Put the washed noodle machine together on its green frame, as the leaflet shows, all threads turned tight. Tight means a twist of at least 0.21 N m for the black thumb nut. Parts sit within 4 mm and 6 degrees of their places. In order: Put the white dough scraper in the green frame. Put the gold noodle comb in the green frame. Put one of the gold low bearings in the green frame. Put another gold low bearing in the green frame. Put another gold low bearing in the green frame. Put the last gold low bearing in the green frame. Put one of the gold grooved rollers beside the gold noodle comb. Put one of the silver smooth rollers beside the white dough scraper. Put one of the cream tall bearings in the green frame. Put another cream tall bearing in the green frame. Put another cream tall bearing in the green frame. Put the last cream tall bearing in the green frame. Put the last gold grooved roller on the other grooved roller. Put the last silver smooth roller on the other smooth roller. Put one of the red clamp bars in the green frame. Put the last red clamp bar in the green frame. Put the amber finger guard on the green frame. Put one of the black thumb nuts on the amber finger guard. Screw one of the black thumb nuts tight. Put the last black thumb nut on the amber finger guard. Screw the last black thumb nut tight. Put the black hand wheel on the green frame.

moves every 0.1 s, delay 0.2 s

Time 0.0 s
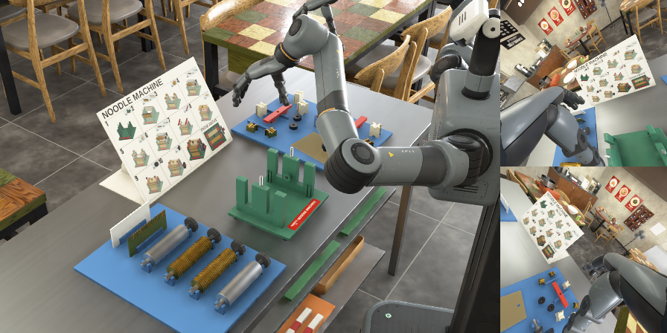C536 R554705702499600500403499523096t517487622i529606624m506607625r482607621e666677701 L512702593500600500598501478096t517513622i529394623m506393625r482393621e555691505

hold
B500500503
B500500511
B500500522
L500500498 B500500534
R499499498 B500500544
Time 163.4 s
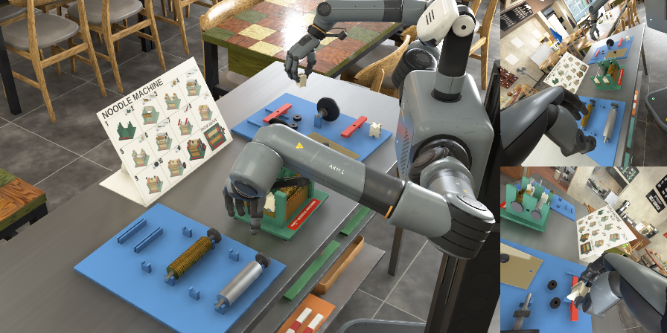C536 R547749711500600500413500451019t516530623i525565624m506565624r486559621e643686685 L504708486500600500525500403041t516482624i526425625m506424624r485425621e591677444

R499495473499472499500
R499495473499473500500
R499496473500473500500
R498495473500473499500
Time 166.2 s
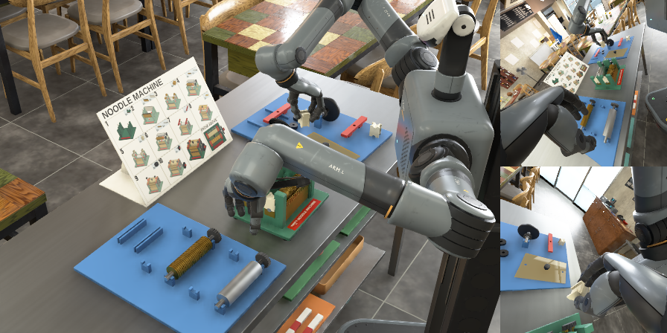C536 R542735627499600500595501532019t516530623i525565624m506565624r486559621e579662673 L504708486500600500525500403041t516482624i526425625m506424624r485425621e591677444

R499501473499473500500e481496480
R499509474500474500500e480499480
R499523480500480500500e480504482
R499533486499486500500e480510486
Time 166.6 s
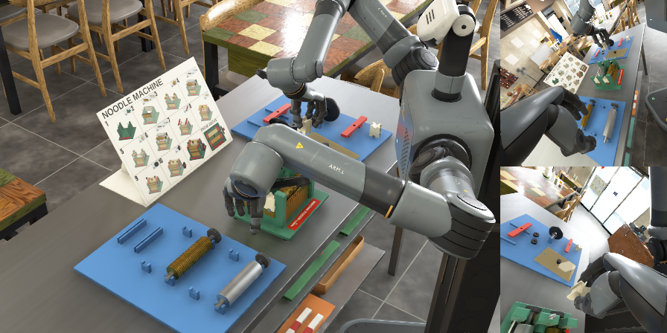C536 R541734615500600500574501568019t516530623i525565624m506565624r486559621e570659664 L504708486500600500525500403041t516482624i526425625m506424624r485425621e591677444

R500532493499492500500e485512492
R500524499
R500513501
hold
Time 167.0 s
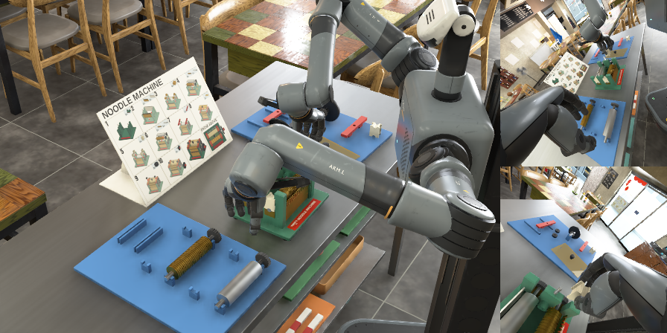C536 R541746608500600500556500583019t516530623i525565624m506565624r486559621e562662658 L504708485500600500525500403041t516482624i526425625m506424624r485425621e591677444

hold
hold
hold
R499501499500499500500
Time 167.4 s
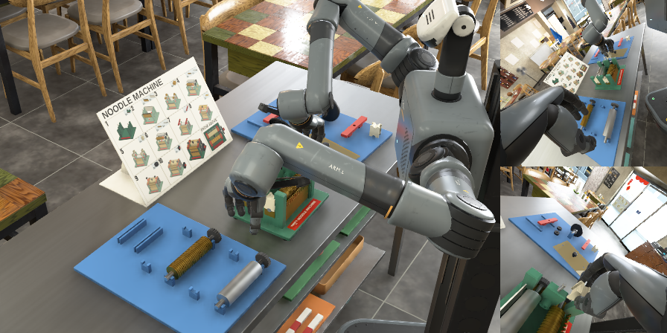C536 R541749608500600499556501583019t516530623i525565624m506565624r486559621e561664658 L504708486500600500525500403041t516482624i526425625m506424624r485425621e591677444

R498502498500498500500
R499505499500498500500
R500509500
R500511500
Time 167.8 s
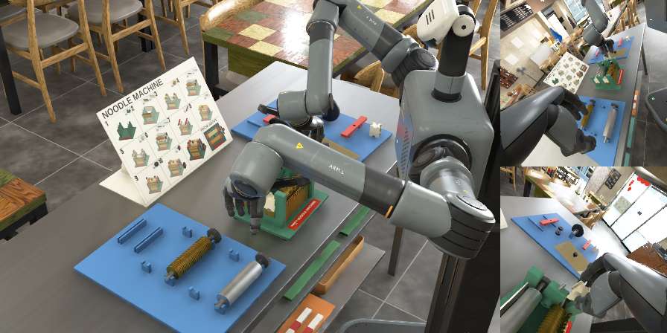C536 R540750608500600499554501584019t516530623i525565624m506565624r486559621e560664657 L504708486500600500525500403041t516482624i526425625m506424624r485425621e591677444

R500511500501500499500
R500514500503500498500
R501517500504500497500
R501516501504500498500e490507490
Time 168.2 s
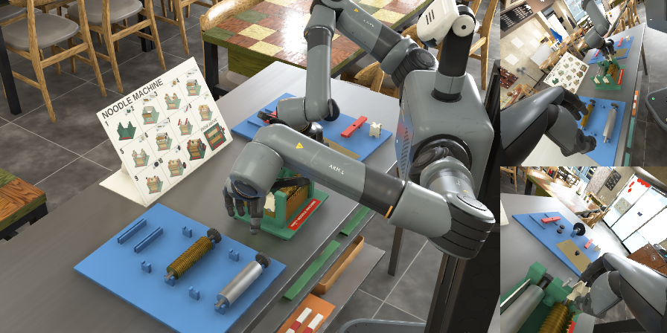C536 R540755608501600501554499584019t516530623i525565624m506565624r486559621e558666656 L504708486500600500525500403041t516482624i526425625m506424624r485425621e591677444

R501513501502500499500e493505492
R502512501501500499500t502511497r500498499e495505495
R502511501
R501510501499500501500
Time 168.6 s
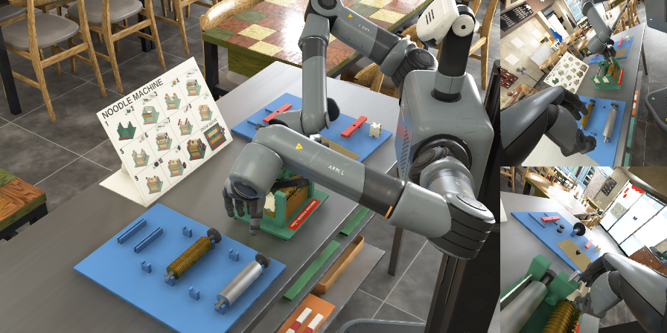C536 R540762608503600505554494584019t516530623i525565624m506565624r486560621e554670652 L504708485500600500525500403041t516482624i526425625m506424624r485425621e591677444

R501509501497500502500
R501509500496500502500
R501508500496500502500
hold
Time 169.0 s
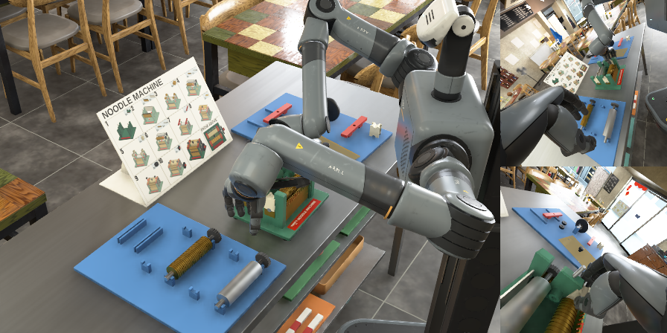C536 R540766608502600502554497584019t517529623i525565624m506564624r486560621e553672653 L504708486500600500525500403041t516482624i526425625m506424624r485425621e591677444

R500502499
R500502499
hold
Rt501509498i500495499m500497499r500499500
Rt500503500i500498500m500499500
Rt500499500i500501500m500501500r500501500
Rt500498500i500501500m500501500r500501500
Rt500498500i500502500m500502500r500502500
Rt500497500i500502500m500502500r500503500
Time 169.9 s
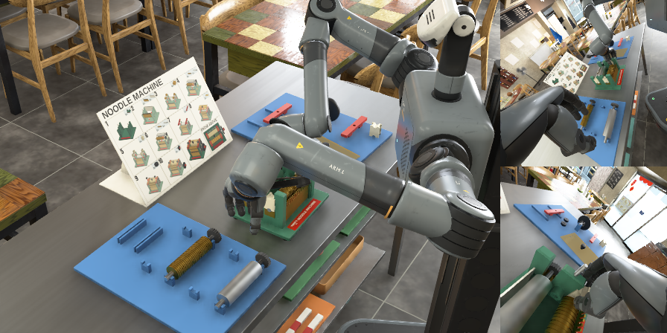C536 R540767608500600499554501584020t517529623i525566625m506566625r486561621e554672654 L504708486500600500525500403041t516482624i526425625m506424624r485425621e591677444

Rt500495500i500504500m500503500r500503500
hold
Rt499494501i500504500
hold
R500500500t499494501i500503500
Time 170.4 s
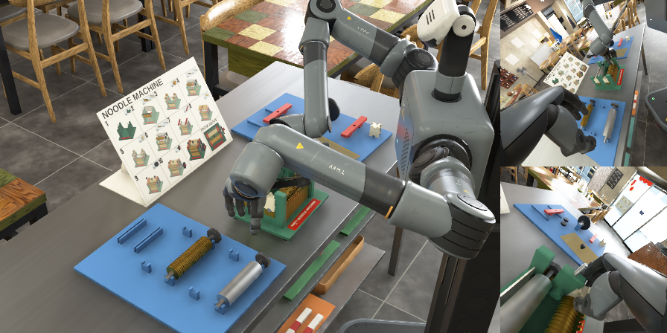C536 R540767607500600499554500584025t517527622i525568624m506569625r486564621e554672654 L504708486500600500525500403041t516482624i526425625m506424624r485425621e591677444

R499491501i500500499
R499479501i500499500
R500473501t500501500m500501500r500505500
R500471500r499506500e510484503
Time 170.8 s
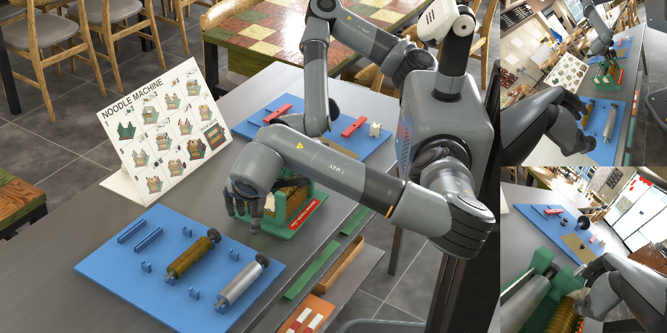C536 R540766608500600499554500584031t517522623i526571624m506569625r486564621e554672655 L504708486500600500525500403041t516482624i526425625m506424624r485425621e591677444

R500465501500501500500e513481504
R499459503500504500500e516481506
R497461508500513500500
R495468514500522500500
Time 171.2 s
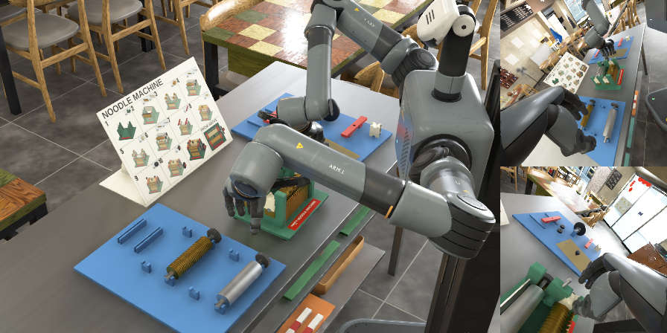C536 R540752608500600499554501584031t517523623i526570625m506570625r485570621e559665657 L504708486500600500525500403041t516482624i526425625m506424624r485425621e591677444

R494478518500526499500
R494486519501527499500e513498512
R494489518501527500500e513498511
R494489517500527500500e513500512
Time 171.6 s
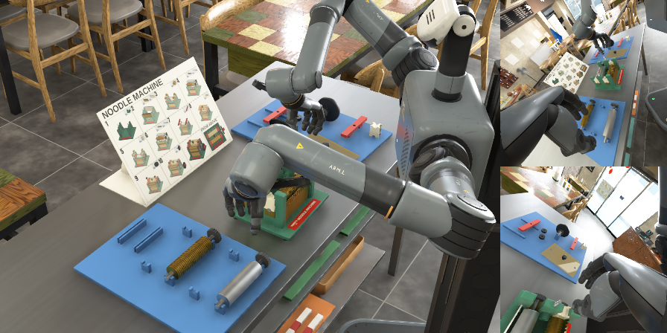C536 R538738613500600499576501565031t517523623i526570625m506570625r485570621e567661663 L504708486500600500525500403041t516482624i526425625m506424624r485425621e591677444

R494490517500527500500e513501512
R494491518501527500500e513501512
R494491518501527500500e514502512
R494490518500527500500e515502512
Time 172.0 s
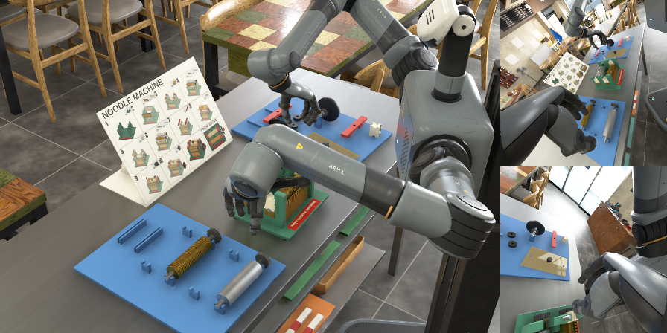C536 R536733621500600499596501529031t517523623i526570625m506570625r485570621e573660668 L504708485500600500525500403041t516482624i526425625m506424624r485425621e591677444

R495490518500527500500e516502512
R495490518500527500500e516502511
R494490517500527500500
R494490517500526500500
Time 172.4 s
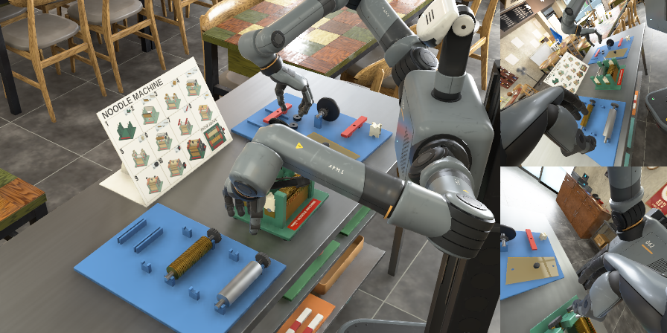C536 R533728629500600500599500487031t517523623i526570625m506570625r485570621e580661673 L504708486500600500525500403041t516482624i526425625m506424624r485425621e591677444

R494490518500526500500
R495490518500527500500
R495490518500527500500
R495490518500527500500e518502508
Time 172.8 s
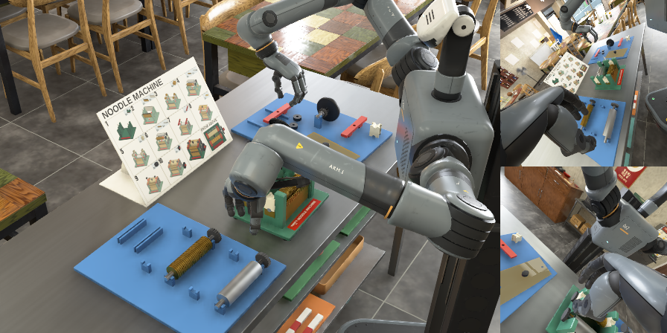C536 R530724637500600500586500449031t517523623i526570625m506570625r485570621e587663678 L504708486500600500525500403041t516482624i526425625m506424624r485425621e591677444

R494490517501527500500
R494490517501527501500
R494490517500527501500
R494489518500527500500
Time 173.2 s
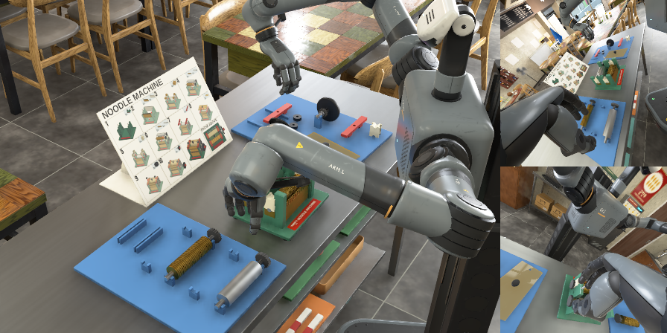C536 R528719645500600500557500418031t517523623i526570625m506570625r485570621e595664682 L504708486500600500525500403041t516482624i526425625m506424624r485425621e591677444

R494490518500527500500
R494490517500527501500
R495490517500527501500
R495490517500526500500
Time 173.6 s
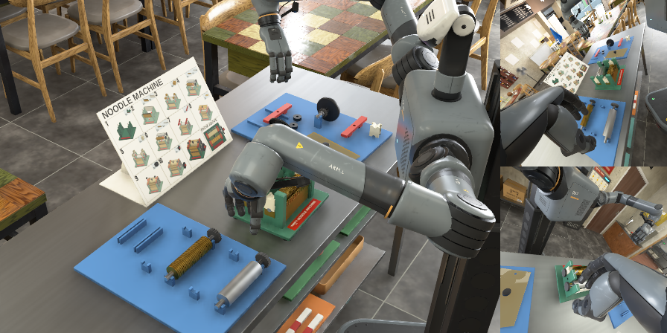C536 R525715653500600500519500402031t517523623i526570625m506570625r485570621e603668685 L504708486500600500525500403041t516482624i526425625m506424624r485425621e591677444

R494490517500526500500
R494490516501525501500
R496492513501519501500
R498495509500513500500
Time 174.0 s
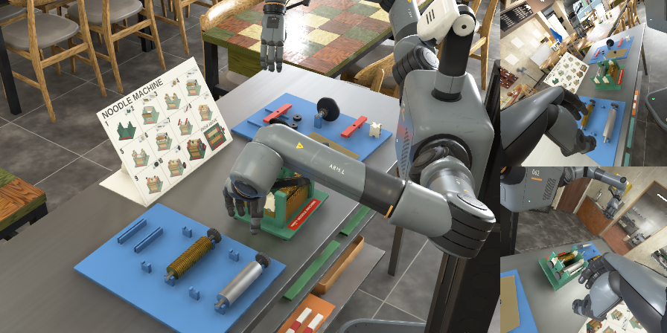C536 R523710661500600500478500403031t517523623i526570625m506570625r485570621e611672687 L504708486500600500525500403041t516482624i526425625m506424624r485425621e591677444

R499498504500507500500
R499499501
hold
R500500500500500500500
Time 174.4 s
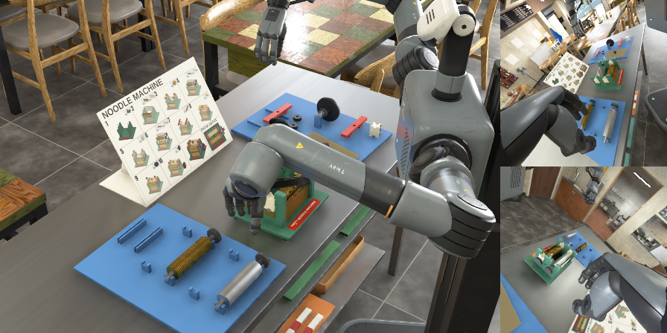C536 R522708665500600500457500410031t517523623i526570625m506570625r485570621e615674688 L504708486500600500525500403041t516482624i526425625m506424624r485425621e591677444

hold
B500500506
B500500516
B500500529
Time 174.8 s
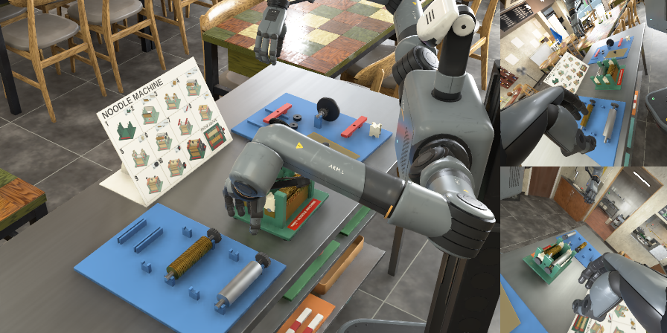C536 R522708665500600500457500410031t517523623i526570625m506570625r485570621e615674688 L504708486500600500525500403041t516482624i526425625m506424624r485425621e591677444

R499500498 L500500498 B500500541
R499499497 B500500551
L501500498 B500500559
B500500565
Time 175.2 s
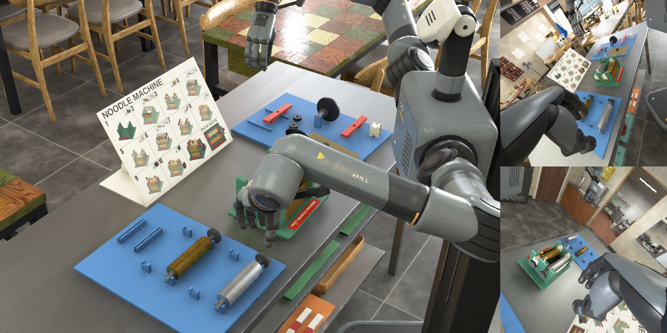C536 R512708654500600500466500406031t517523623i526570625m506570625r485570621e606674687 L512708474501600500534500406041t516482624i526425625m506424624r485425621e600677441

B500500571
R500500500 L501500500 B500500575
R500500499 L501500499 B500500577
B500500577
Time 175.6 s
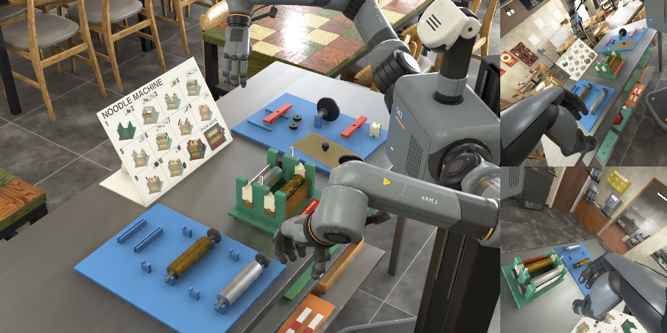C536 R496708628500600500485500401031t517523623i526570625m506570625r485570621e582674680 L533708452500600500552500415041t516482624i526425625m506424624r485425621e625676438

B500500576
B500500573
B500500567
B500500559
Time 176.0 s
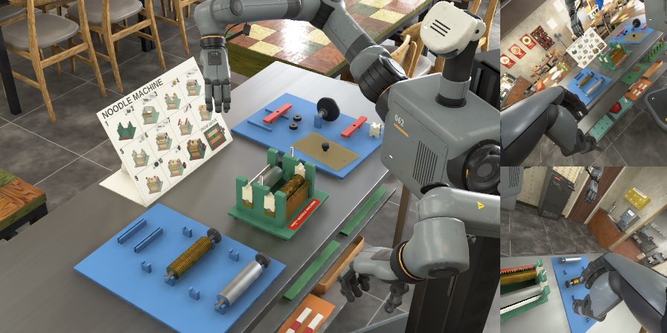C536 R485708595500600500509500400031t517523623i526570625m506570625r485570621e556674665 L562708432500600500571500429041t516482624i526425625m506424624r485425621e654676440

R500500501 L499500501 B500500551
B500500542
R500500502 B500500531
B500500519
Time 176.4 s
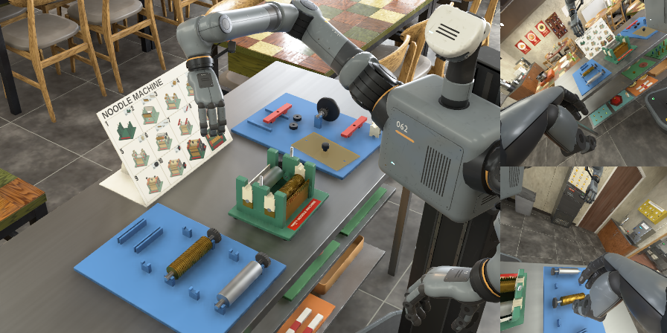C536 R482708569500600500526500403031t517523623i526570625m506570625r485570621e539674650 L585708422500600500582500443041t516482624i526425625m506424624r485425621e677676447

L499499501 B499500508
R499500502 L498499501 B494500501
B484500499
B471500499
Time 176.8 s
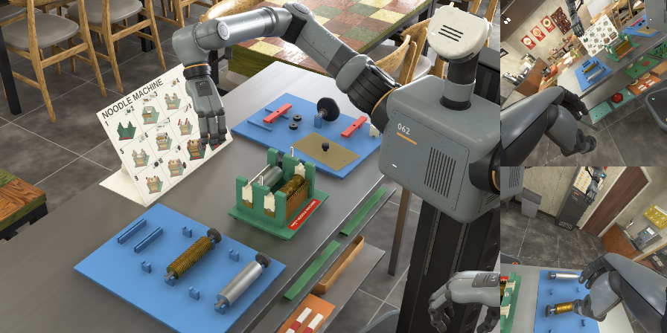C536 R482708562500600500531500405031t517523623i526570625m506570625r485570621e533674644 L593708420500600500585500447041t516482624i526425625m506424624r485425621e684677450

B459500500
B450500501
B443500501
L501500501 B439500501
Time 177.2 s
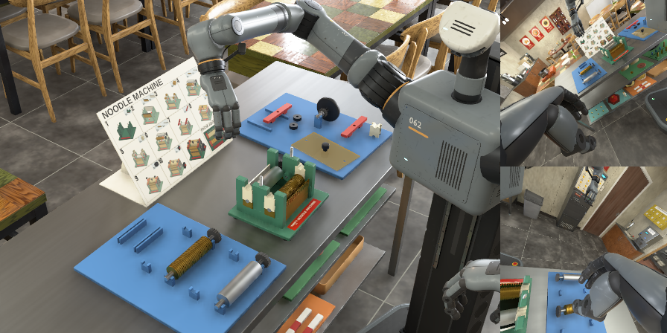C536 R492708572500600500531500405031t517523623i526570625m506570625r485570621e543674651 L603708429501600501585500447041t516482624i526425625m506424624r485425621e693677457

B438500500
B439500500
B443500500
B450500500
